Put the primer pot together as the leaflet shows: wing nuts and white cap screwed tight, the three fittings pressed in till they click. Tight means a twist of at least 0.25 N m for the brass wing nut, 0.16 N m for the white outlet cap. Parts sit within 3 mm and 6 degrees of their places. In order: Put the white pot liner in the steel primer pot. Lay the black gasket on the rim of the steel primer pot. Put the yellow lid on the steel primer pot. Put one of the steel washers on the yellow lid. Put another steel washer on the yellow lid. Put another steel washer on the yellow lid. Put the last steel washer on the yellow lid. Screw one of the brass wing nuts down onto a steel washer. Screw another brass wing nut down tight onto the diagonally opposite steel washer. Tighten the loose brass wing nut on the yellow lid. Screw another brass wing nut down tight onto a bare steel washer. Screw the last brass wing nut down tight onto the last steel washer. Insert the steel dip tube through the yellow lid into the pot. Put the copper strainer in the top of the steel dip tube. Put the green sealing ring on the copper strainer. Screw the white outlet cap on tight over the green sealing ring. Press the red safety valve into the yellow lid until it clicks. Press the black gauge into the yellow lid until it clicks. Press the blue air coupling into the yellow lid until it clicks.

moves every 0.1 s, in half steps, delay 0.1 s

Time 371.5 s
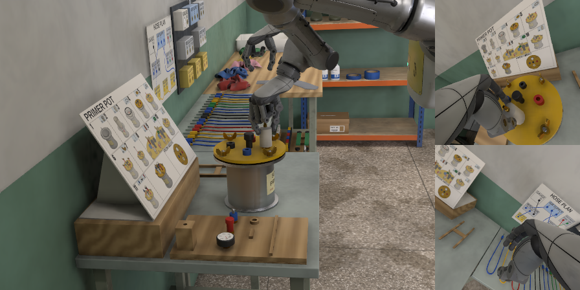C520 R531599711499600500401499515044t514520634i526581635m507581636r489544571e630531750 L526620607499600499590501544016t515472633i519429635m507452568r489453560e529521547

L504504498t500466487i503533486
L506502496t500466488
Lt500466488
L506500496t501466488
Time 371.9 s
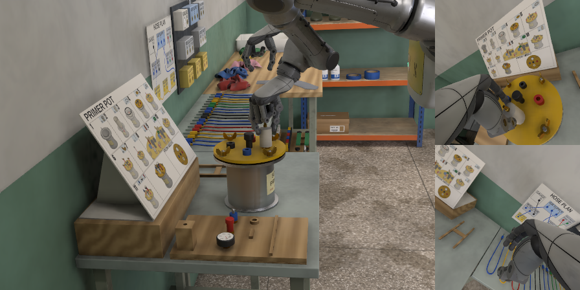C520 R531599711500600500401500515044t514520634i526581635m507581636r489544571e630531750 L526620607499600499590501544016t515472633i518429635m507452568r489453560e529521547

L506498494t501466487
L504500494t500466487
L502502494t501466487
L502504496t501466487
Lt501466487
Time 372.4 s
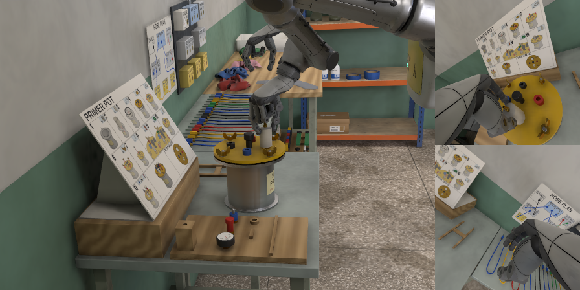C520 R531599711500600500401500515044t514520634i526581635m507581636r489544571e630531750 L526620607499600499590501544016t515472634i517429635m507452568r489453560e529521547

L502506494t501466487
L504504492t500466487
L505502490t501466487
L500502494t500466487
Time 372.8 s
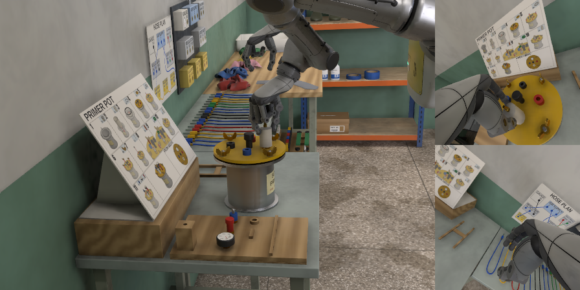C520 R531599711500600500401500515044t514520634i526581635m507581636r489544571e630531750 L526620607499600499590501544016t515472634i517429635m507452568r489453560e529521547

L500504496t501466487
Lt501466487
L500506496t501466487
Lt501466487
